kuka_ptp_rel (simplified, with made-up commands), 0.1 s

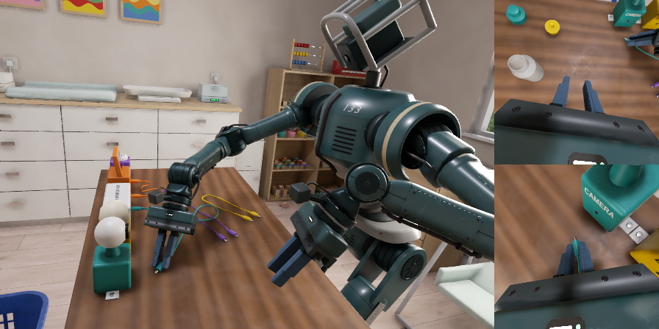R joints 66 6 -78 63 -111 52 -7, 583 96 16, 29 50 -81, 87 -50 0, 11. L joints -8 73 10 134 -117 72 28, 411 327 136, 56 -12 -82, -22 -98 0, 26. Torso joints 355. Base. Camera 641 738 476, -33 -89 -32, -94 32 9

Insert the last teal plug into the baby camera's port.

R: PTP_REL {A1 0.09, A2 0.12, A3 0.04, A4 0.20, A5 0.03, A6 0.11, A7 0.08}
R: GRIP(0.0)
